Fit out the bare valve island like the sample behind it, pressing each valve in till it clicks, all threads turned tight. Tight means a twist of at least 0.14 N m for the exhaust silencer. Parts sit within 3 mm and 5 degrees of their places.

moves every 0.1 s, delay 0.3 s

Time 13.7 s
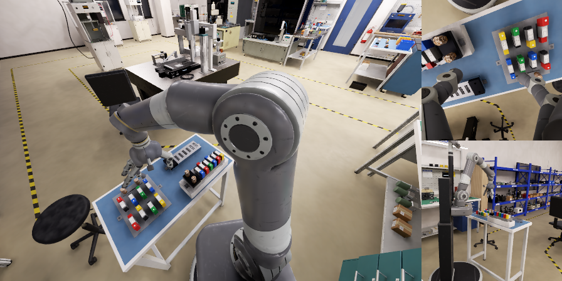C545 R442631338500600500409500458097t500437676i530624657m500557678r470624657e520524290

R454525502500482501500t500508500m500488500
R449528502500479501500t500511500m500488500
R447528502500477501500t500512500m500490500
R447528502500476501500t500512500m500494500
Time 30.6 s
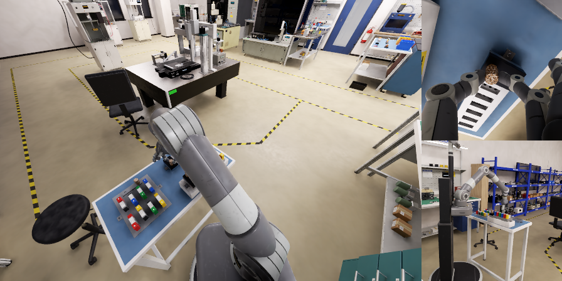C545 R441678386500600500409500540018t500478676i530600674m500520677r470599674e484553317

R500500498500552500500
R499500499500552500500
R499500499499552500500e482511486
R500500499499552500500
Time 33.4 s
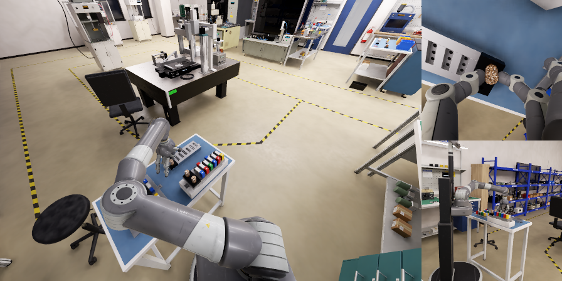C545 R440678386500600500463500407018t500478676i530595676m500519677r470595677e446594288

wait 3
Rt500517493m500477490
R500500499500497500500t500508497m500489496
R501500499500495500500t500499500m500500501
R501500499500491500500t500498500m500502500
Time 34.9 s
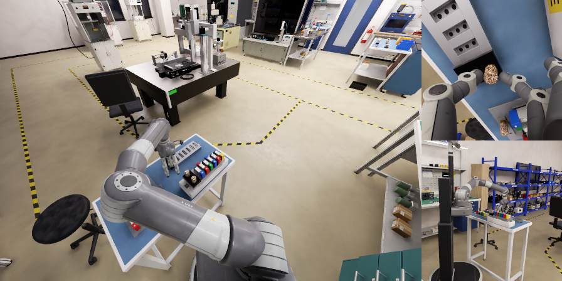C545 R440678385500600500540500409026t500474676i530595676m500523678r470595677e449584290

R500499500500448500500i500516490r500516490
R500499500500448500500i500514490m500501500r500513491
R500499500500448500500i500512491r500511491
R500500500500447500500i500508493r500509492e515484510
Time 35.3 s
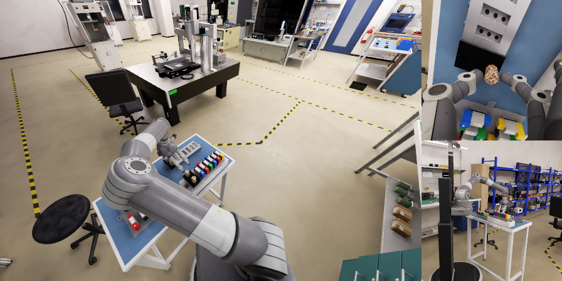C545 R440679385500600500594500466028t500473676i530610669m500524678r470610669e455575294

R501500500500447500500i500504497
R501499500500448500500i500502498r500503497
R500499500500448501500
R500500500500448500500r500501499
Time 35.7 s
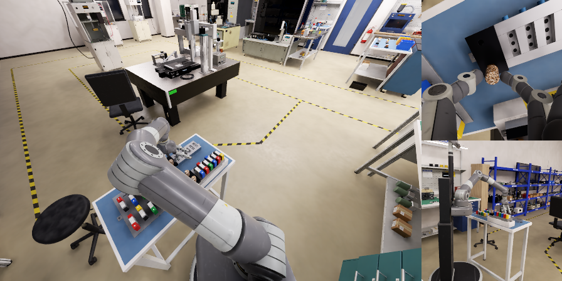C545 R440678386500600500588500547029t500473676i530622659m500525678r470622659e462566299

R500500500500448500500e514490511
R500500499500448500500
R501499500500448500500
R501499500499449500500
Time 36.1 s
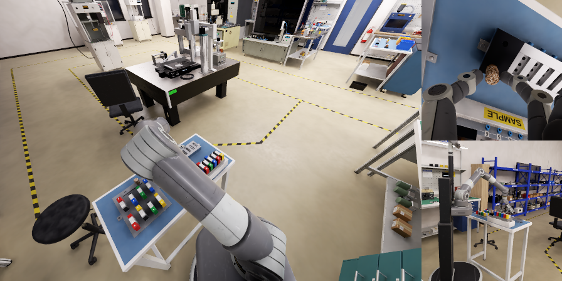C545 R440678386500600500526500596029t500473676i530625657m500525678r470624657e469559305

R500500500499448500500
R500501500500448500500e513495511
R500499500500448500500
R501499500500448500500
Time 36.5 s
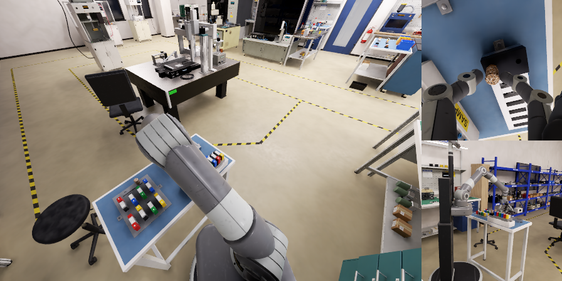C545 R440678385500600500448500585029t500473676i530625657m500525678r470624657e477555311

R501500500500448500500
R500500500500448500500
R500500500500448500500e512499510
R500500500500448500500
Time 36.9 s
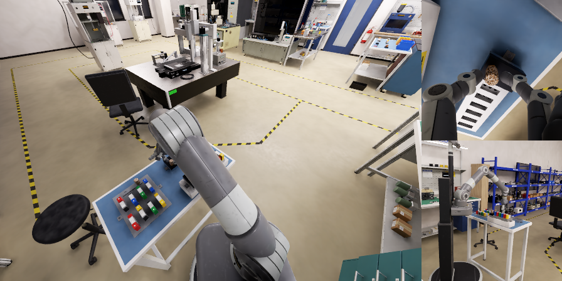C545 R440678386500600500402500520029t500473676i530625657m500525678r470624657e483553316

R500500500500449500500
R500500500499449500500
R501500500499448500500
R500500500500448500500
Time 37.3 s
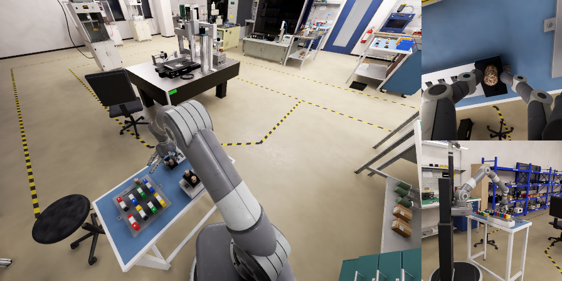C545 R440678385500600500418500442029t500473676i530625657m500525678r470624657e489552321

R500500500500449500500e510501508
R500500500500456500500
R500500500500467500500
R500500500500482500500
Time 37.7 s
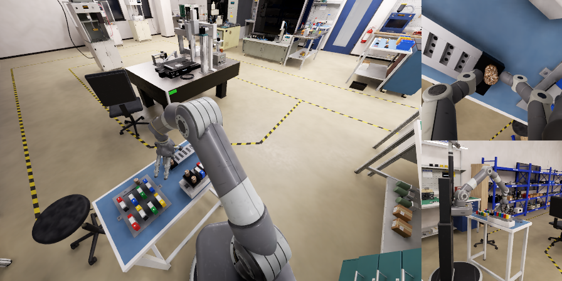C545 R440678385500600500486500401029t500473676i530625657m500525678r470624657e496552326

hold
hold
R500499500500502500500t500505500m500496500
R500499500500503500500t500506500m500495500
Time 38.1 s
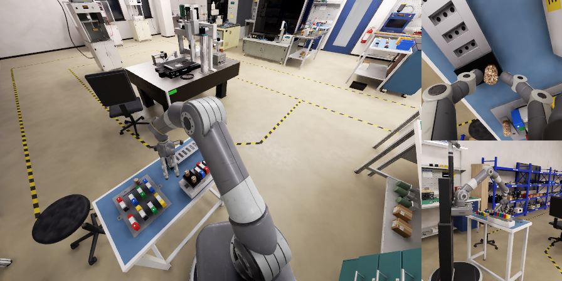C545 R440678386500600500527500404029t500473676i530625657m500525678r470624657e499553329

R500499500500503500500t500506500m500495500
R500500499500505500500t500501499m500495500
R500500499500511500500t500505498m500495498r500500501
R501500499500519500500t500511496i500495504m500486495r500498503
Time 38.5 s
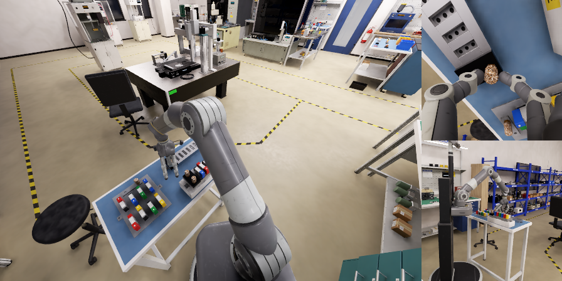C545 R440678386500600500525500403023t500476677i530625657m500522678r470624657e499553329

R501500500500533500500t500518493i500493506m500478490r500493506
R501500500500546500500t500520492i500493506m500476489
R501499499500551500500i500492506m500476489r500489509e487498488
R501499499500552500500t500519493i500492506r500493505
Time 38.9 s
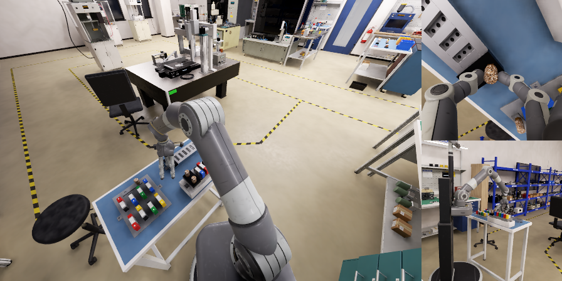C545 R440678385500600500501500400020t500476676i530622659m500519678r470624657e498553328

R501499499500552500500i500492506r500496503
R501499498500552500500i500492505r500497502
R501499498500552500500i500492505r500497502e485500487
R501499498500552500500i500492505r500498501
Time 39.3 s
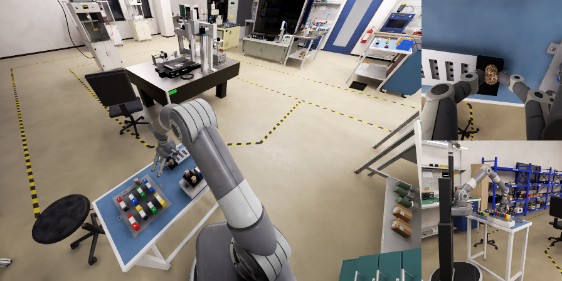C545 R440678386500600500430500428018t500477676i530613666m500519677r470610669e492552324

R500499498500552500500t500518493i500492505
R500499498500552500500i500493504r500498501
R500499498500552500500i500496502m500475489r500496502
R500499498500552500500e483504486
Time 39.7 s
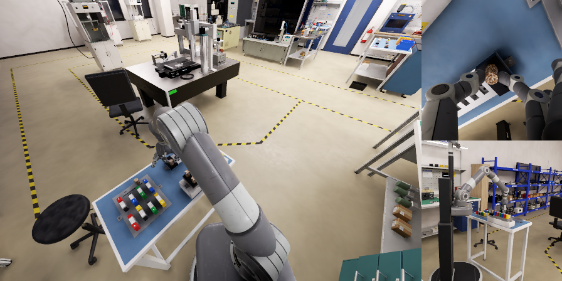C545 R441678386500600500400500501018t500478676i530604672m500519677r470607671e486553319

R500499498500553500500i500499500r500496502
R499499498500553500500i500498500r500496502
R499499498500552500500i500498501r500496502
R499499498500552500500i500497501r500496502
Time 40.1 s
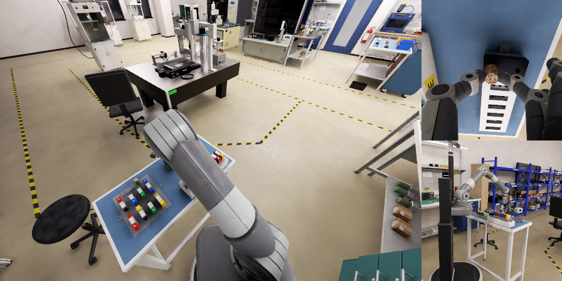C545 R441679386500600500432500573018t500478676i530599675m500519677r470603672e480554313

R499499498500552500500e483510486
R499499498500552500500r500497501
R499499499500552500500
R499499499500552500500r500497501e482514487
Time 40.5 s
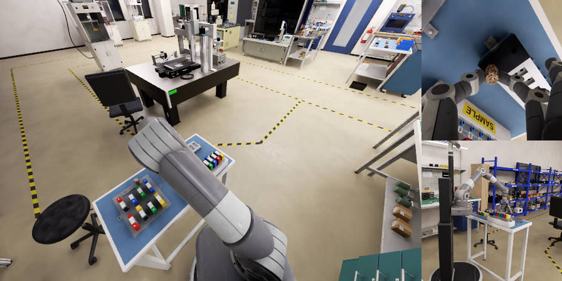C545 R441678386500600500506500600018t500478676i530596676m500520677r470599675e473557308

R499499499500552500500
R499500499500552500500
R500500499500552501500
R500499500500552501500e484518487
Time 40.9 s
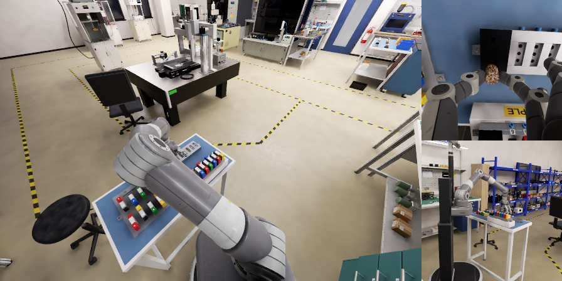C545 R441678385501600500576499564018t500478676i530595676m500520677r470596676e466562302

R500499500500551500500
R500500500500551500500
R500500500500552500500
R500500499500552500500
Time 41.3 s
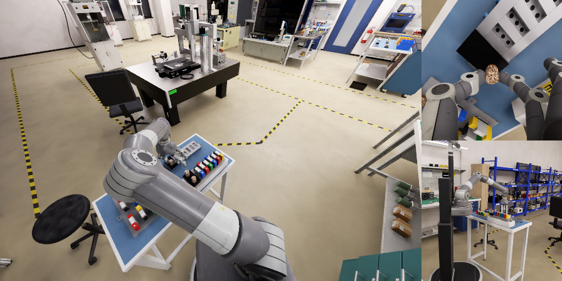C545 R440678385500600500599500489018t500478676i530595676m500520677r470596676e458569297

R500500499500551500500
R501500499500552500500
R501500499500552500500e488526492
R501500499500550500500
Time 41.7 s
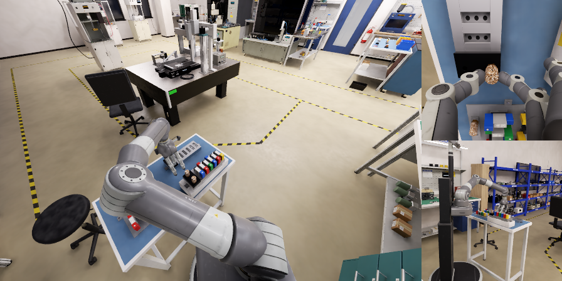C545 R440678386500600500561500421018t500478676i530595676m500520677r470596676e452579292

R501500499500543500500
R501500499500534500500e493523496
R501500499500519500500
hold
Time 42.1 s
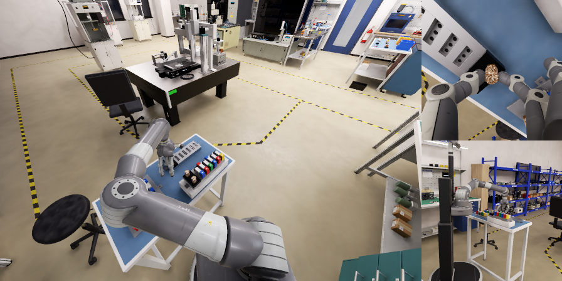C545 R440679386500600500496500400018t500478676i530595676m500519677r470596676e447590289

hold
R501500498500498500500t500513495m500481492
R501499498500496500500t500505499m500493498
R501500499499492500500t500499500m500501500
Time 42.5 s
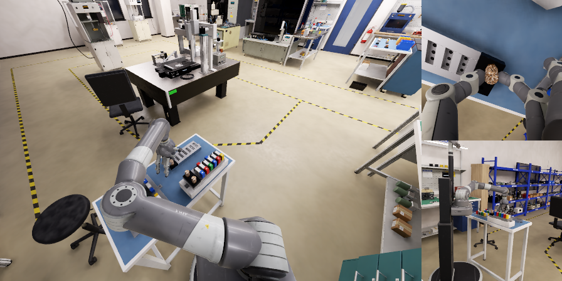C545 R440679386500600500464500407018t500478676i530595676m500519677r470596676e445596288

R501500499499486500500t500498500m500502500
R501500499500469500500t500497500m500503500
R501500499500453500500m500503500
R501500500500447500500t500499499e508478505
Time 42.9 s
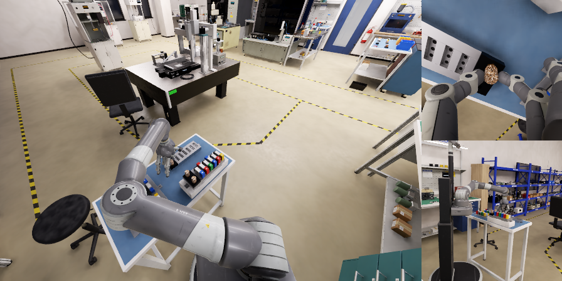C545 R440679386500600500472500404021t500476676i530595676m500521678r470596676e446595288

R501500501500447500500
R500500500500447500500i500507497r500507497
R500499500500447500500i500518490m500501500r500516491
R500499500500446500500i500520489r500519489
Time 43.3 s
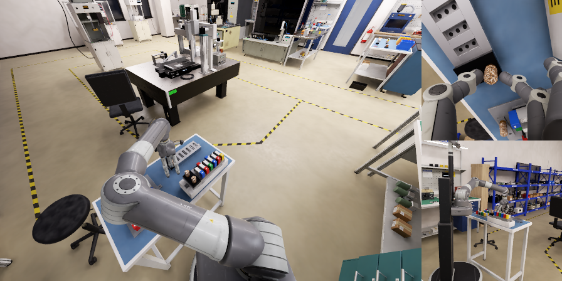C545 R440679385500600500541500409027t500473676i530595676m500524678r470596676e448587290

R500499500500447500500i500518488r500516489
R500499500500447500500i500514490r500514489e513481508
R500500500500447500500i500506495r500510492
R500500500500447500500r500507494
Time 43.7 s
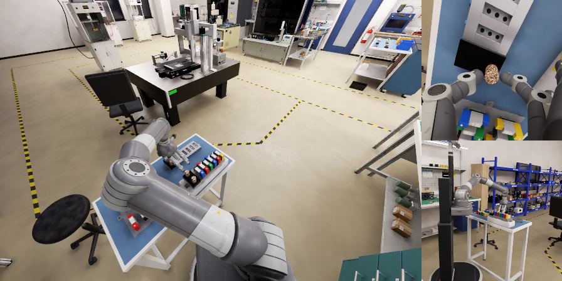C545 R440679386500600500595500469028t500473676i530613667m500524678r470612667e454576294

R501499500500447501500i500505496r500504497
R501499499500447501500i500505496
R500500499500447500500e515487511
R500500500500447500500
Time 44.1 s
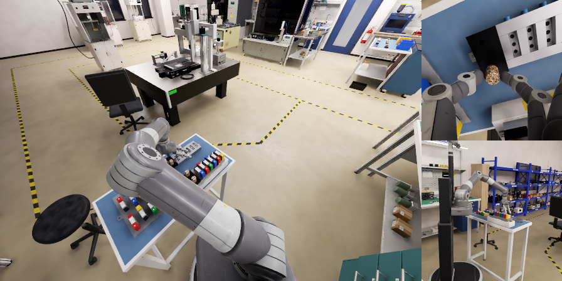C545 R440679386500600500587500550028t500473676i530620661m500525678r470623658e461567299

R500500500500447500500i500502498
R501499500500447500500
R501499500500447500500
R500500500500447500500e514493512
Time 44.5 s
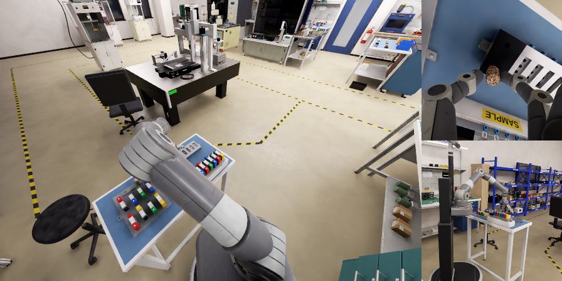C545 R440679386500600500522500598028t500473676i530623659m500525678r470625657e469560304

R500500500500447500500
R500500500500447500500
R501499500500447500500
R501499500500447500500
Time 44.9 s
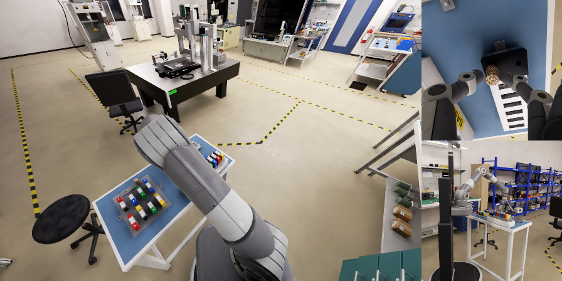C545 R440679385500600500442500582028t500473676i530623659m500525678r470625657e476556310

R500500500500447500500e512498511
R500500500500448499500
R500500500500447499500
R500500500500447500500
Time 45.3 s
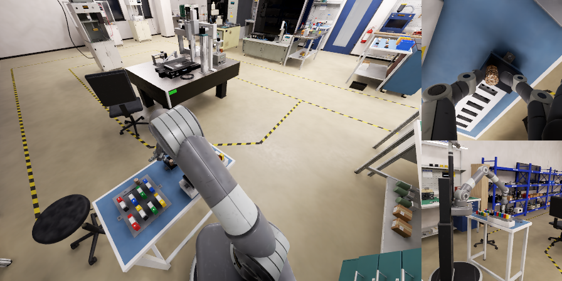C545 R440678385500600500401499512028t500473676i530623659m500525678r470625657e483553316

R501500500500447500500
R500500500499447500500
R500500500499449500500e511501510
R500500500500457500500
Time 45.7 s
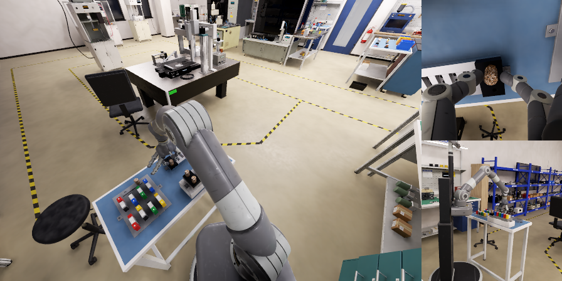C545 R440678385500600500424500435028t500473676i530623659m500525678r470625657e489552321

R500500500500467500500
R500500500500482500500
hold
R500499500500499500500
